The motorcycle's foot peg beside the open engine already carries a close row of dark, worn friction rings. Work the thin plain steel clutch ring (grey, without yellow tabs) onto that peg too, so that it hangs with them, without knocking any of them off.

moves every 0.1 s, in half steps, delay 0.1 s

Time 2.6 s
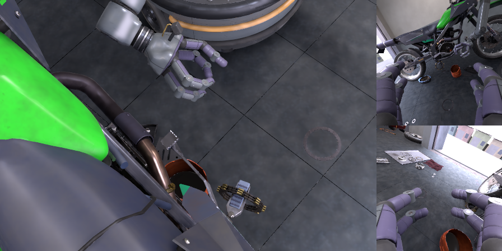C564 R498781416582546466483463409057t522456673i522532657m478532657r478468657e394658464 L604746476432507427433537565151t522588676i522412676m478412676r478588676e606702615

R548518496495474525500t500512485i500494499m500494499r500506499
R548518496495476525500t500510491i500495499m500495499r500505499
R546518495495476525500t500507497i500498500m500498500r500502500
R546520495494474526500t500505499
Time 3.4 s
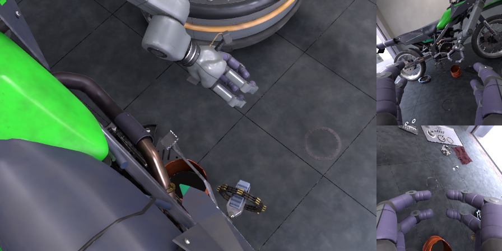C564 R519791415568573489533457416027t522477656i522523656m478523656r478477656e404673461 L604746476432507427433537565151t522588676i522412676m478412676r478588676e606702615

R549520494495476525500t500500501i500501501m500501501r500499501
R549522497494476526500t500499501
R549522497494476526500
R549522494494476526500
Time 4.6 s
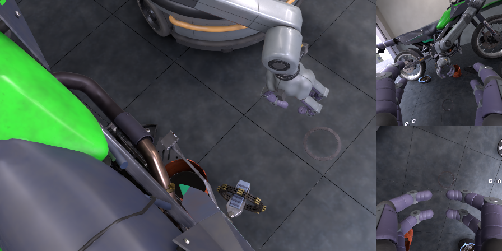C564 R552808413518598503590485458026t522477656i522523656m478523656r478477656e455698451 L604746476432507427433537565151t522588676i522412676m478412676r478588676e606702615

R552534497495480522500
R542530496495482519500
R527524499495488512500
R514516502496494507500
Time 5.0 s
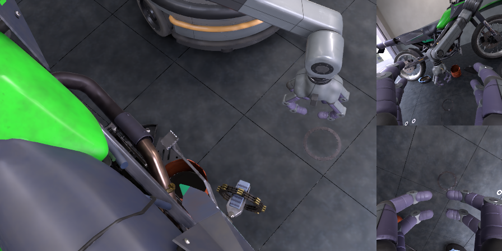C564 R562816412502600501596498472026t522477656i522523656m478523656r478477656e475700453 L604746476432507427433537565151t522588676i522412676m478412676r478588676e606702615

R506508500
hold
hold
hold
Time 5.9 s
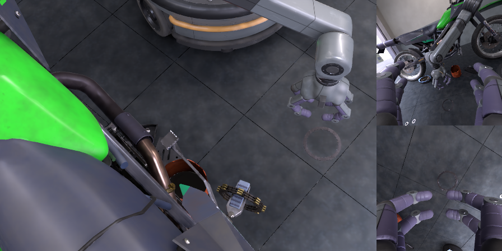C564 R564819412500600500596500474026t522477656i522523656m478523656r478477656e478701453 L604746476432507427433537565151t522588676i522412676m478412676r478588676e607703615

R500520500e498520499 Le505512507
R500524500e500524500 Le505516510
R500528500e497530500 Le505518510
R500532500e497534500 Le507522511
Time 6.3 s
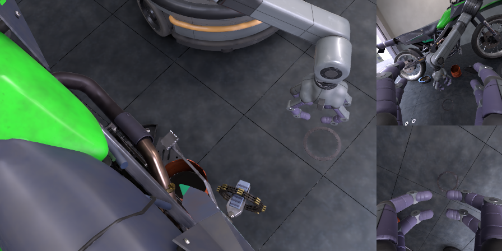C564 R564824412500600500596500474026t522477656i522523656m478523656r478477656e478706453 L604746476433507427433537565151t522588676i522412676m478412676r478588676e608706617

R500534500e498536499 L500498500e508522512
R500536500e498538499 Le508524512
R500538500e498540499 Le507526511
R498540499e500542500 Le509526511
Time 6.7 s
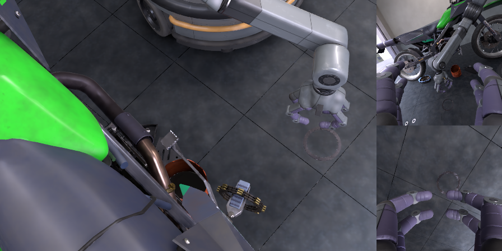C564 R564832412500600500596500474026t522477656i522523656m478523656r478477656e478715453 L604745476433507427433537565151t522588676i522412676m478412676r478588676e610712620

R498542499e500542500 Le509526511
R500544500e500542500 Le508526509
R502544501e502542501 Le508526509
R500542500e502542501 Le508526509
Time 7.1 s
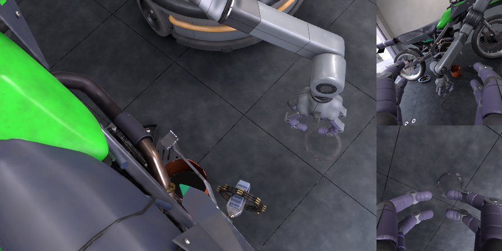C564 R563842412500600500596500474026t522477656i522523656m478523656r478477656e478724453 L604745476433507427433537565151t522588676i522412676m478412676r478588676e612717622

R500542500e502542501 Le509526508
R500542500e500542500 Le509526508
R502542501e498542499 Le509528508
R500540500e497542497 Le509528508
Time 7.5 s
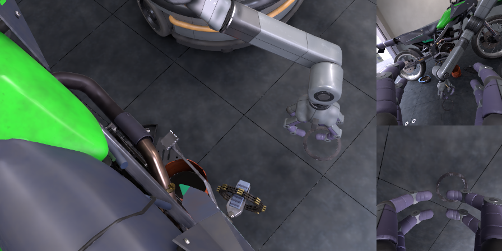C564 R563851412500600500596500474026t522477656i522523656m478523656r478477656e478733453 L604745476433507427433537565151t522588676i522412676m478412676r478588676e614723624

R500536500e494542498 Le508528506
R500532500e496536499 Le506526505
R500530500e498532499 L500500500e506522505
R500528500e500528500 Le506518502
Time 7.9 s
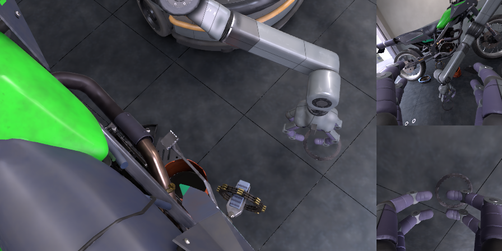C564 R564859412500600500596500474026t522477656i522523656m478523656r478477656e478742452 L604745476432507427434537565151t522588676i522412676m478412676r478588676e616728626

R500524500e500524500 Le503516503
R500520500e500520500 Le503514503
R498516499e500516500 L500502500
R498512499e500512500
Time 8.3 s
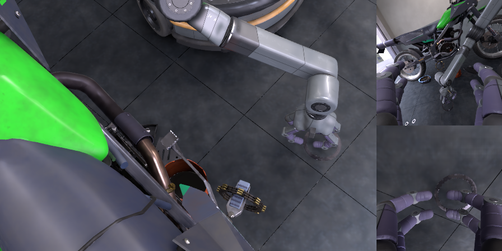C564 R564864412500600500596500474026t522477656i522523656m478523656r478477656e478746453 L604745476433507427433537565151t522588676i522412676m478412676r478588676e617731626

R500506500
hold
hold
R500502500
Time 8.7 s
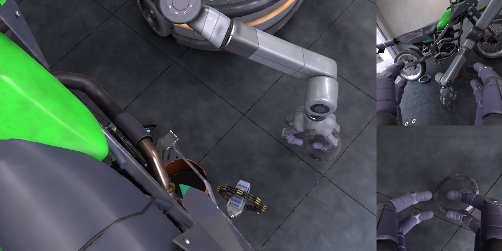C564 R563865412500600500596500474026t522477656i522523656m478523656r478477656e478747453 L604745476432507427433537565151t522588676i522412676m478412676r478588676e617732626

hold
hold
R502512504500498500500
R504522508
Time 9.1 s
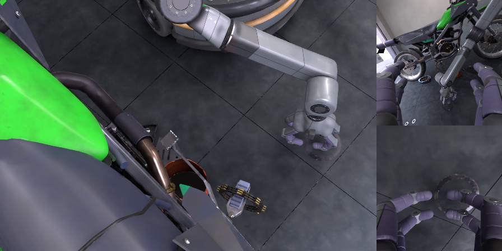C564 R564866412500600500597500474026t522477656i522523656m478523656r478477656e478747453 L604745476432507427433537565151t522588676i522412676m478412676r478588676e617732626

R504526508
R502522504
R500520503
R502514501
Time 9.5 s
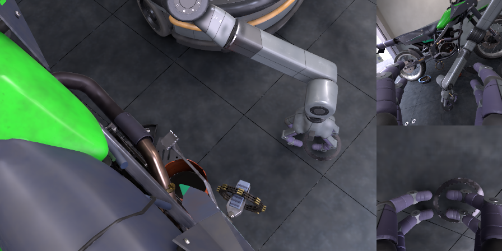C564 R564871413500600500597500474026t522477656i522522656m478522656r478477656e482748455 L604745476432507427433537565151t522588676i522412676m478412676r478588676e617732626

hold
R499512502
hold
Rr500501501
R499510502t500505501i500497501m500497501r500504501
R499508502i500496501m500496501
R499506502m500495500r500505500
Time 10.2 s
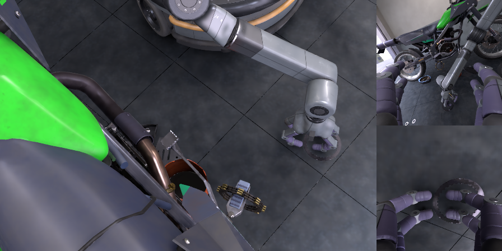C564 R564871413500600500597500475023t522479656i522521656m478521656r478478656e482748455 L604745476432507427433537565151t522588676i522412676m478412676r478588676e617732626

Rt500503500i500495500m500495500r500505500
Rt500503500i500495500m500495500r500505500
Ri500495500m500495500r500505500
R497504503t500503500i500495500m500495500r500505500
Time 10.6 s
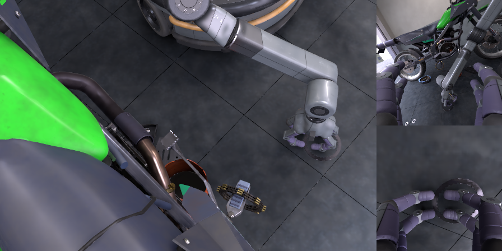C564 R564871413500600500597500475015t522483656i522517656m478516656r478483656e482748455 L604745476433507427433537565151t522588676i522412676m478412676r478588676e617732626

Rt500503500i500495500m500495500r500505500
R499506502t500504500i500495500m500495500r500505500
Rt500500499i500498499m500498499r500502499
Rt500502498i500496497m500496497r500505497
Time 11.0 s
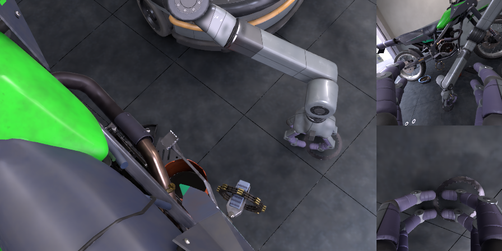C564 R564870413500600500597500475010t522484656i522514657m478513657r478485657e482748455 L604745476432507427433537565151t522588676i522412676m478412676r478588676e617732626

Rt500504496i500493495m500493495r500508495
Rt500504497
hold
Rt500504498
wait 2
R499498502
R497492500500500500500
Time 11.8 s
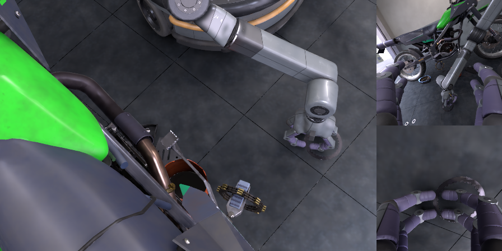C564 R564871413500600500597500475011t522484655i522514656m478513656r478485656e482749455 L604746476432507427433537565151t522588676i522412676m478412676r478588676e617732626

R496480499497504497500
R495468496491508495500
R489456491485514493500
R483446489479518490500
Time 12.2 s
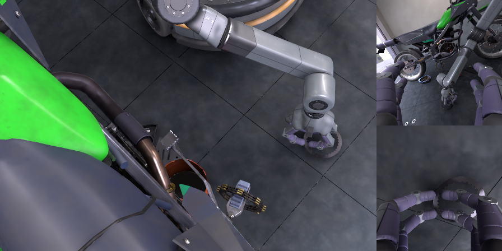C564 R563864412503600493595495469011t522484655i522514656m478513656r478485656e472748453 L604746476432507427433537565151t522588676i522412676m478412676r478588676e617732626

R478446486476522488500
R477452483475524487500
R476456482473524488500
R474460481473524488500
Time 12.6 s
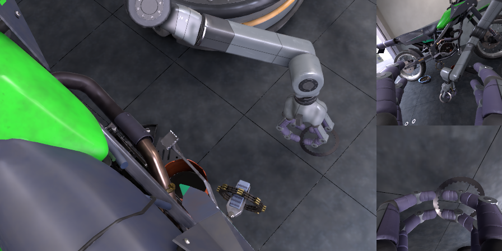C564 R558853408509596473587480455011t522484655i522514656m478513656r478485656e456748452 L604746476432507427433537565151t522588676i522412676m478412676r478588676e617732626

R476462479473524488500
R473466480475524489500
R473468480475524489500e468500507
R474470478473524488500e472500508
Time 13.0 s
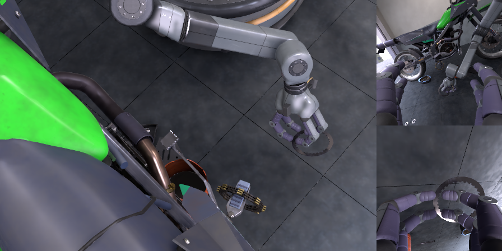C564 R553844403510588454575463446011t522484655i522514656m478513656r478485656e448748454 L604746476432507427433537565151t522588676i522412676m478412676r478588676e617732626

R474472478472522490500
R475472477472522490500
R475474477473524488500
R475474477473524488500
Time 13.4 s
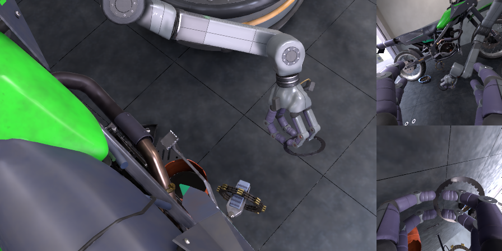C564 R547838397508576436561445443011t522484655i522514656m478513656r478485656e443749457 L604746476432507427433537565151t522588676i522412676m478412676r478588676e617732626

R474476478473524488500
R475478477473524488500
R474478475473524488500
R474478472472524490500
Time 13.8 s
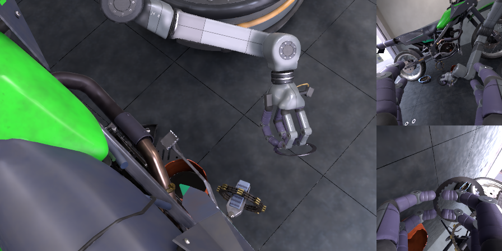C564 R541832391501562421545429445011t522484655i522514656m478513656r478485656e443751460 L604746476432507427433537565151t522588676i522412676m478412676r478588676e617732626

R474480475474524491500e512508505
R475480474475522489500
R473478470473522488500
R472480471473524488500
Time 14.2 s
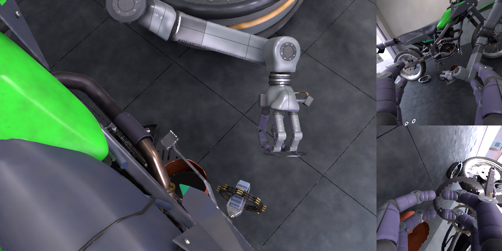C564 R535827385491545411529416454011t522484655i522514656m478513656r478485656e445753461 L604746476432507427433537565151t522588676i522412676m478412676r478588676e617732626

R473480470473524488500
R473480467475524489500
R472480466475524489500
R470482464473524488500
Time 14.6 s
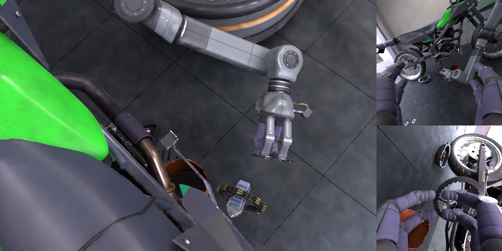C564 R528822377477529407514406467011t522484655i522514656m478513656r478485656e451755463 L604746476432507427433537565151t522588676i522412676m478412676r478588676e617732626

R470484461473524488500
R469484456475524489500
R468484452475524489500e548498493
R469488453476522491500
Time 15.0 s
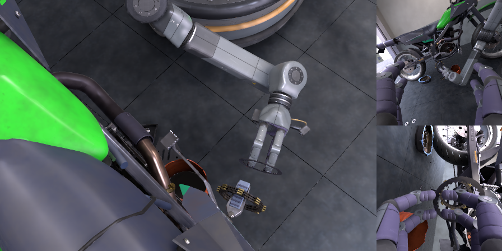C564 R520818368462513409501401485011t522484655i522514656m478513656r478485656e460756463 L604746476433507427433537565151t522588676i522412676m478412676r478588676e617732626

R477492459484514494500
R483496470493506496500
R490498484
hold
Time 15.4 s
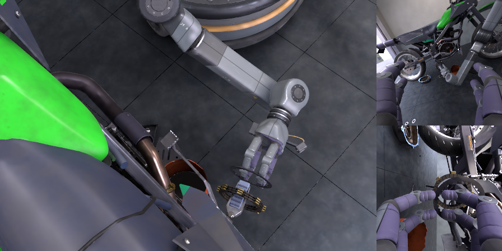C564 R516816361456507411497400494011t522484655i522514656m478513656r478485656e465756462 L604746476432507427433537565151t522588676i522412676m478412676r478588676e617732626

hold
hold
R500498497
R498498490
R493498484
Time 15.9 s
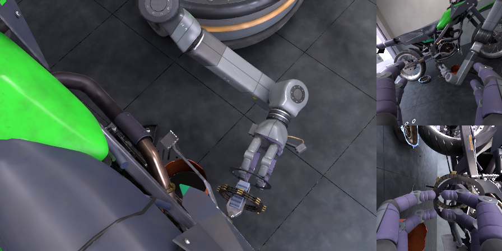C564 R516816360456508411497400493011t522484655i522514656m478513656r478485656e465756462 L604746476432507427433537565151t522588676i522412676m478412676r478588676e617732626

R490498478
R488498474497500500500
R488498474
R490500478
